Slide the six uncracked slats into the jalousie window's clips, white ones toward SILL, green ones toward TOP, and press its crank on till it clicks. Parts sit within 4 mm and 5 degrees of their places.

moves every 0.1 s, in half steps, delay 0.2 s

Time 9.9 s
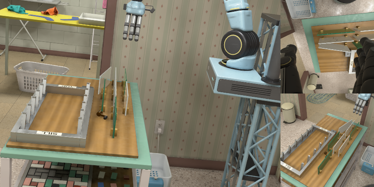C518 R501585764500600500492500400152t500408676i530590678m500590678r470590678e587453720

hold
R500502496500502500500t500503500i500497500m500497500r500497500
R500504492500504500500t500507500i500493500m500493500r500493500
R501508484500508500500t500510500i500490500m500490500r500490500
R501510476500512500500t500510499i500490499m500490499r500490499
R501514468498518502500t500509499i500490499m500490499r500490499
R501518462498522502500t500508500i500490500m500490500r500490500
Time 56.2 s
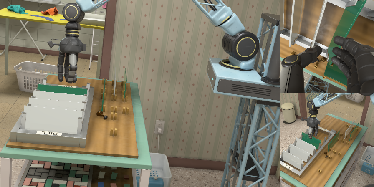C518 R439621654503598480457519588026t500474676i530524678m500524678r470524678e531487674

R541500539508460506500
R541500541508460506500
R541500541508460506500
R541498539508460508500
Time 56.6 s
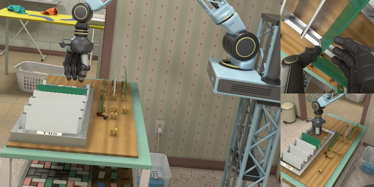C518 R447621662502599486433512573027t500474676i530524678m500524678r470524678e536481678

R543498539508460508500
R543500541508460508500
R541500541508460508500
R541500539508460508500
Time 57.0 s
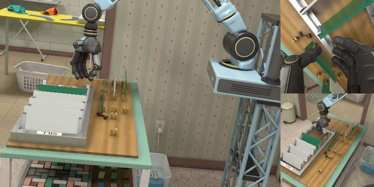C518 R456621670499600492414504552027t500474676i530524678m500524678r470524678e542475682

R541498541508460508500
R543500541506460506500
R543502541506460506500
R541508541508460508500
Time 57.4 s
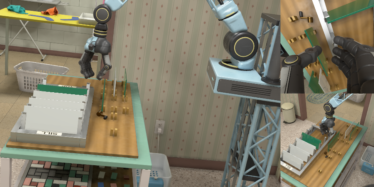C518 R464621678495600496403496525027t500474676i530524678m500524678r470524678e548470687

R539514537508462508500
R537522533506468506500
R525528525504478504500
R514528514504486502500
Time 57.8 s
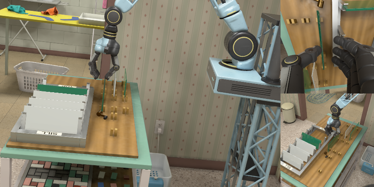C518 R472624686490600499400490499027t500474676i530524678m500524678r470524678e552466692

R506518504
hold
hold
hold
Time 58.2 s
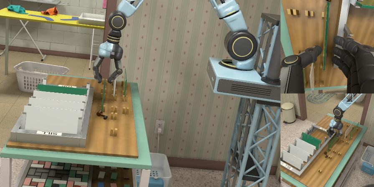C518 R474628688489599500401489492027t500474676i530524678m500524678r470524678e551467693

hold
R500508500500502500500t500504500i500496500m500496500r500496500
R502518502500504502500t500506500i500495500m500495500r500494500
R502532500i500495500m500495500
R502538500t500506500i500495500m500495500r500494500
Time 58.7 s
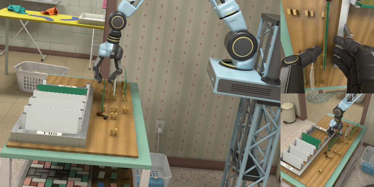C518 R474629688489599500401489493024t500475676i530522678m500522678r470522678e550468692

R502538500t500506500i500495500m500495500r500494500
R502534502t500505500i500495500m500495500r500494500
R500524500t500506500i500495500m500495500r500494500
R500516500t500506500i500495500m500495500r500494500
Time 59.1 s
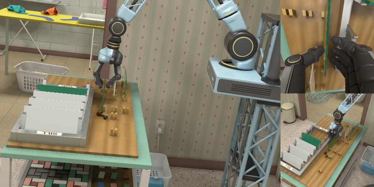C518 R474636688489599500401489494011t500482676i530516678m500516678r470515678e545472692

R500508500t500505500i500495500m500494500r500494500
Rt500500499i500495500m500494500r500499500
Rt500505498i500497499m500497499r500496498
Rt500516493i500493497m500493497r500491496
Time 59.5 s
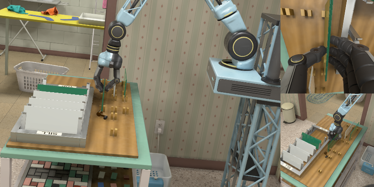C518 R474639688489599500401489494002t500486677i530512679m500512679r470511679e544473692

Rt500525487i500489494m500490494r500487494
Rt500527486i500487494m500488494r500486494
Rm500487494r500485494
R500494500
R500480500
R500456500
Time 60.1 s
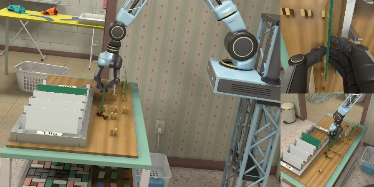C518 R474639688489599500401489494000t500488675i530511678m500510678r470510678e544473692

R502428500
R500410500
R500400500
R496406502498504498500
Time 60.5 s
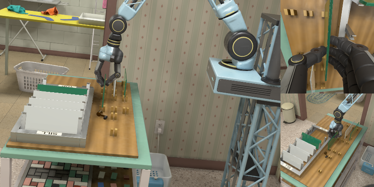C518 R474627688488599500401488494000t500488675i530511678m500510678r470510679e552467692

R490420502498510496500
R478438501496520494500
R464452501494530494500
R460466501492536492500
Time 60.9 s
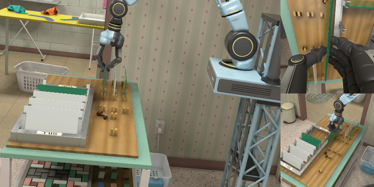C518 R472611688490600499400490501000t500488675i530511678m500510678r470510679e561461692

R458476503492538492500
R458484503494538492500
R458488503494538494500
R460494505492538494500
